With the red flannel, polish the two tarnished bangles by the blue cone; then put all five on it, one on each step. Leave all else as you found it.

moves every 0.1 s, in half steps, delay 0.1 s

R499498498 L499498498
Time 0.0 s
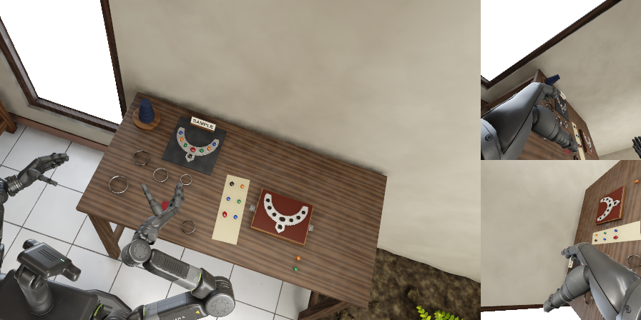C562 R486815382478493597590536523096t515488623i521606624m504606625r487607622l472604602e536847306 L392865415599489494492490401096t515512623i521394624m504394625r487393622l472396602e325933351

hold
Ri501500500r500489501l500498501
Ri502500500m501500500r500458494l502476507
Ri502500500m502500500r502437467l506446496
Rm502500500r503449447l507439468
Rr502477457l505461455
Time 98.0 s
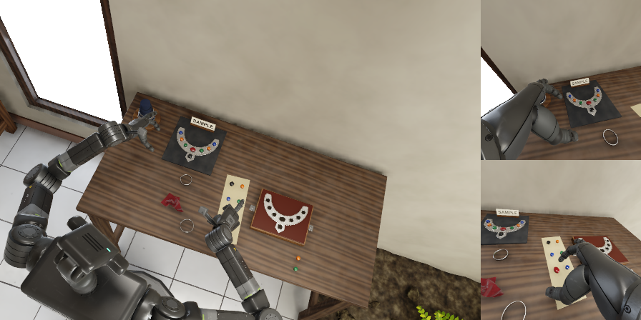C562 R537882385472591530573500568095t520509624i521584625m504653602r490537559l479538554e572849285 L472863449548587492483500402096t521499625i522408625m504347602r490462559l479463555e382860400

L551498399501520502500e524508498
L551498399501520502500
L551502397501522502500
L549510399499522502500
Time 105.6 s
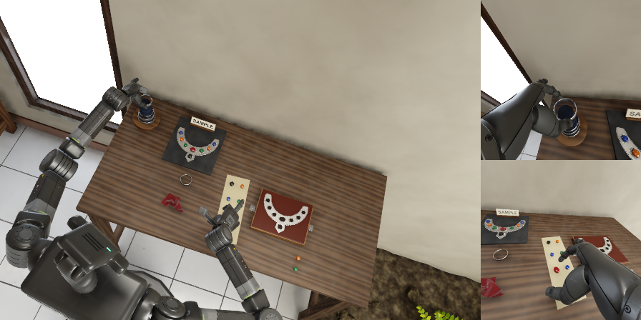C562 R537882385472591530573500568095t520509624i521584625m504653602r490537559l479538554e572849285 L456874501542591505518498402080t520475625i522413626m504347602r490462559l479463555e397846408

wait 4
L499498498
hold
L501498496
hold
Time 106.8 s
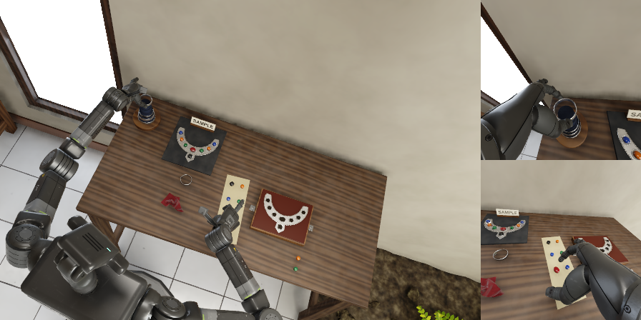C562 R537882385472591530573500568095t520509624i521584625m504653602r490537559l479538554e572849285 L456875501542591506518498402080t520475625i522413626m504347602r490462559l479463555e397846408

L498532494
L499538496
L499536498
L499532498
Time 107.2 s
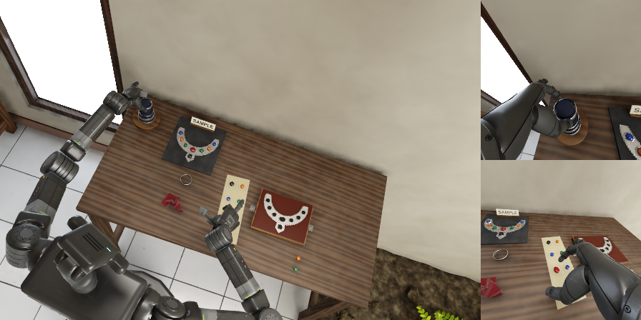C562 R537882385472591530573500568095t520509624i521584625m504653602r490537559l479538554e572849285 L456881500542591505518497402080t520475625i522413626m504347602r490462559l479463555e397848408

L499530496
L497526497e498504499
L498514499
hold
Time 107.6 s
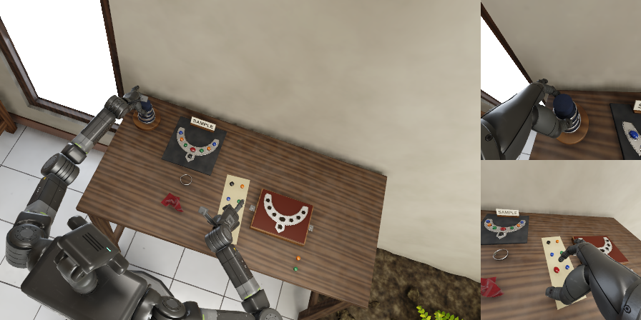C562 R537882385472591530573500568095t520509624i521584625m504653602r490537559l479538554e572849285 L456888500542591505518497402080t520475625i522412626m504347602r490462559l479463555e397850407

hold
Lt501501499i498503499
Lt502524499i497498498
Lt505529499i495497498
Lt504526499i496498498
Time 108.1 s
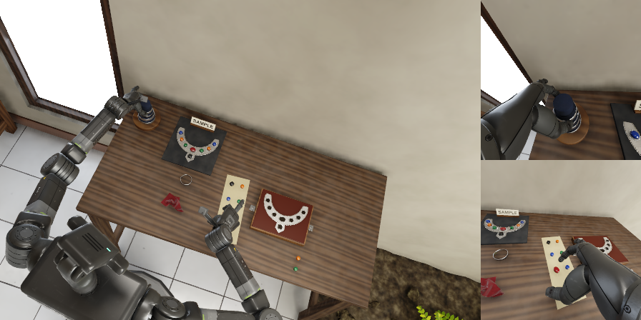C562 R537882385472591530573500568095t520509624i521584625m504653602r490537559l479538554e572849285 L456888500542591505518497402086t521480625i521412625m504347602r490462559l479463555e397850407

Lt500508499i499500500
Lt497498500i503502501
Lt497494500
Lt498495500
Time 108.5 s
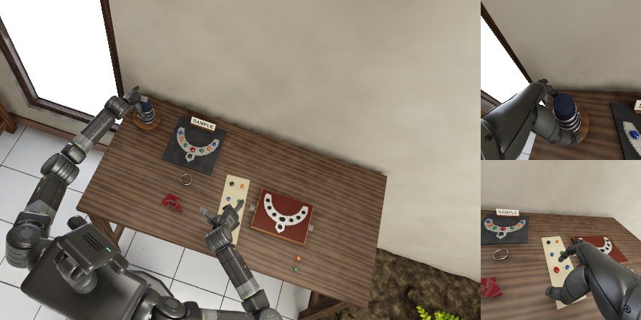C562 R537882385472591530573500568095t520509624i521584625m504653602r490537559l479538554e572849285 L456888500542591505518497402096t523501624i519411624m504347602r490462559l479463555e397850407

Lt499496500i501502501
Li501502501
Li502503501
hold
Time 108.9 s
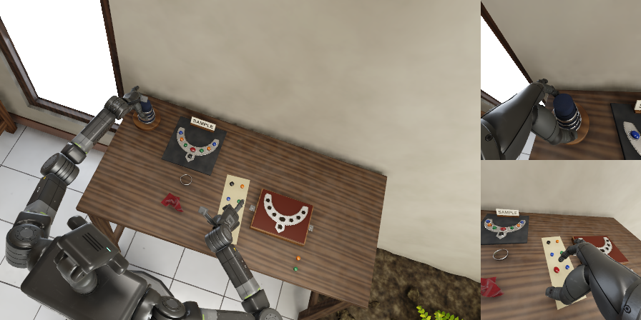C562 R537882385472591530573500568095t520509624i521584625m504653602r490537559l479538554e572849285 L456888500542591505518497402096t521496624i521412626m504347602r490462559l479463555e397850407

Li500503500
Li499502500
L498488499i497502499
L495470497i497502499
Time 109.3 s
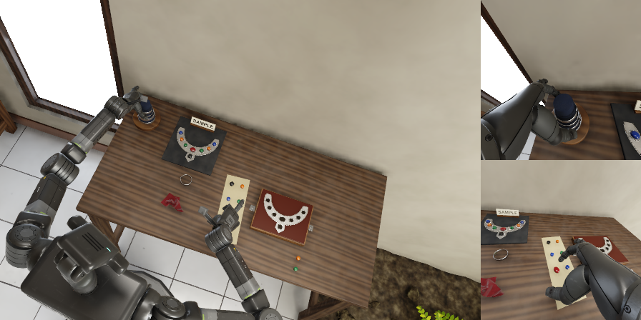C562 R537882385472591530573500568095t520509624i521584625m504653602r490537559l479538554e572849285 L456888500542591505518497402096t521495624i522412626m504347602r490462559l479463555e397850407

L497450497500504500500i497501499
L507438494500510500500i499500500
L535444492500516500500i501498500
L573468493500524500500i502498500
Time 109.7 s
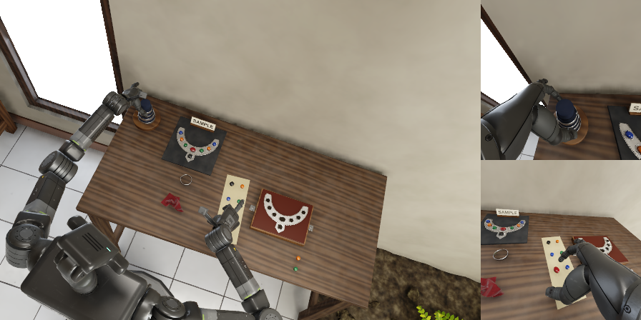C562 R537882385472591530573500568095t520509624i521584625m504653602r490537559l479538554e572849285 L456880500542591504515497401096t521495624i519414625m504347602r490462559l479463555e396847408

L599488483500530500500
L603496468500532500500
L596498451500532500500
L586496437502532499500
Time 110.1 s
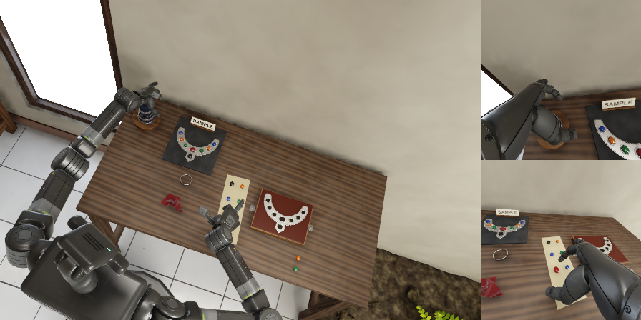C562 R537882385472591530573501568095t520509624i521584625m504653602r490537559l479538554e572849285 L474876496542591495495497400096t521495624i521412625m504347602r490462559l479463555e408842409

L575496426502532499500i500500501
L571498418499530498500
L565500414498530499500e506522490
L563502412500530500500
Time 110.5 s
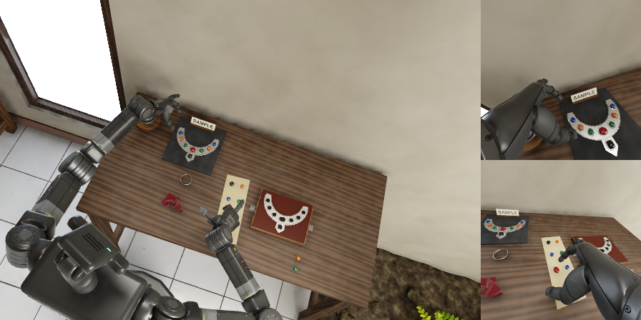C562 R537882385472591530573500568095t520509624i521584625m504653602r490537559l479538554e572849285 L490876482540591487473498404096t521495624i521411626m504347602r490462559l479463555e413846406

L556506408500532500500
L548512404499534498500
L534522404499534498500
L519532403500534500500
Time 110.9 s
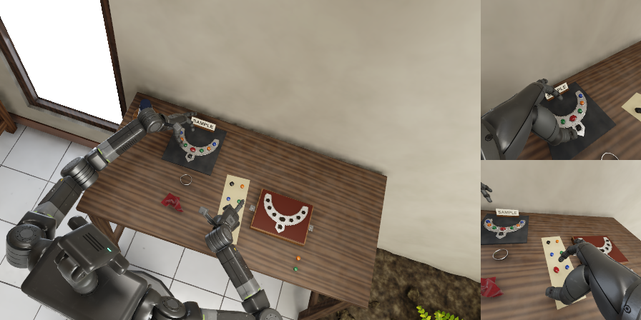C562 R537882385472591530573500568095t520509624i521584625m504653602r490537559l479538554e572849285 L503877463536591478453498412096t521495624i521412626m504347602r490462559l479463555e413851404

L503542406498532501500
L489552408498530501500
L484560417499526498500
L484564436499520498500
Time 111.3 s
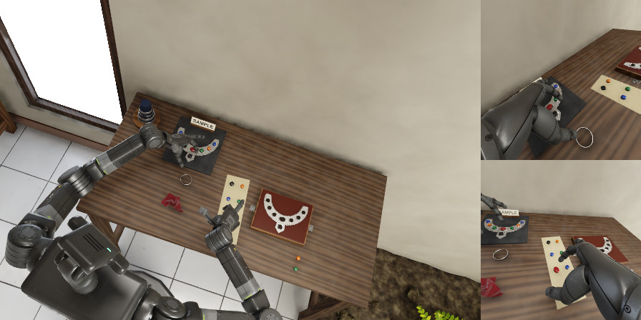C562 R537882385472591530573500568095t520509624i521584625m504653602r490537559l479538554e572849285 L505886443530591471434497425096t521495624i521412626m504347602r490462559l479463555e409861400

L490560457498514501500
L496550476498508501500e491516490
L499532490
hold
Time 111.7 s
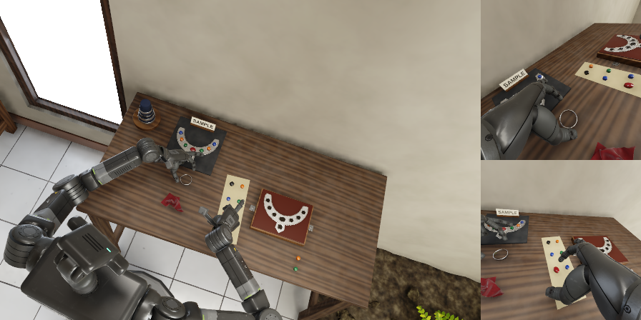C562 R537882385472591530573500568095t520509624i521584625m504653602r490537559l479538554e572849285 L503898433527591467426497433096t521495624i521412626m504347602r490462559l479463555e404868395

hold
hold
L498498501
L498498501
L498504501
